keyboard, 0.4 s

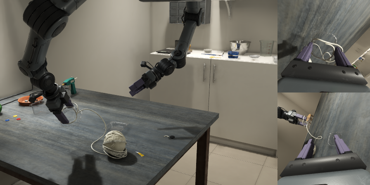R -38 409 1395, -81 48 -34, -2 56 83, 67. L -308 441 1181, 25 83 50, 10 -53 84, 71. Base. Camera 592, 0 29 96, 100 2 0

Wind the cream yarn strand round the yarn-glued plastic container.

R> a26 r14 w10 k11 q8 j2 x6 L> d27 r32 w32 i21 e10 j1 x3
